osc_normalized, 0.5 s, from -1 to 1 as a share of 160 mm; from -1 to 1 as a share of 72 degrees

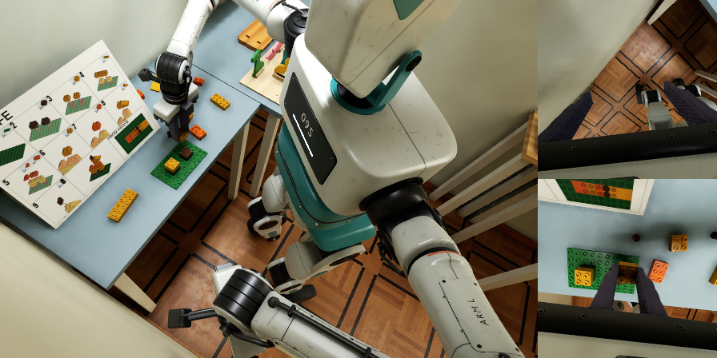R 341 -299 76, 0 0 -100, -78 -63 0, 30. L 355 261 235, 0 0 -100, 0 -100 0, 128. Base. Camera 412 307 927, -29 -40 -87, -93 33 16

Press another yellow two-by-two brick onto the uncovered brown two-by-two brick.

[-0.014, 0.212, -0.080, -0.004, -0.002, 0.014, 0.68, 0.000, 0.000, 0.000, 0.000, 0.000, 0.000, -1.00, 0.000, 0.000, 0.000]
